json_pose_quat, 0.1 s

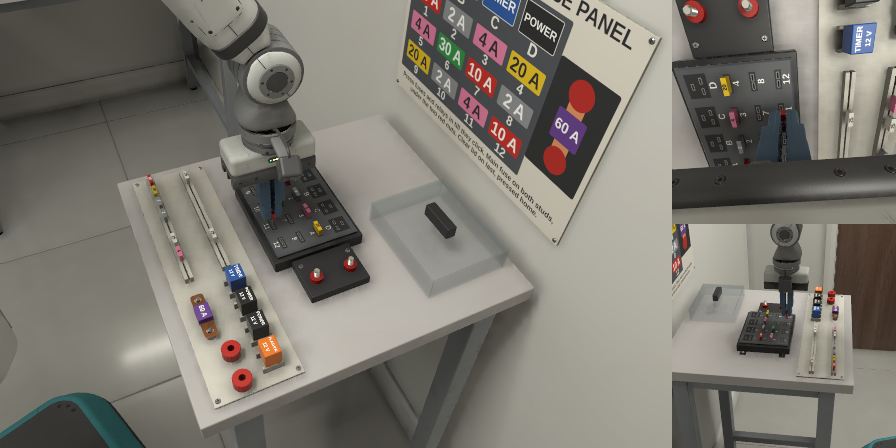R 505 -162 62, -1 0 -100, -95 33 1, 4. Camera 153 -598 626, 51 46 -73, 70 -71 5
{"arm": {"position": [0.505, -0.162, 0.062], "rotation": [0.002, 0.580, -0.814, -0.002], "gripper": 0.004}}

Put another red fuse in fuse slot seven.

{"arm": {"position": [0.532, -0.166, 0.056], "rotation": [-0.001, 0.580, -0.814, 0.001], "gripper": 0.000}}
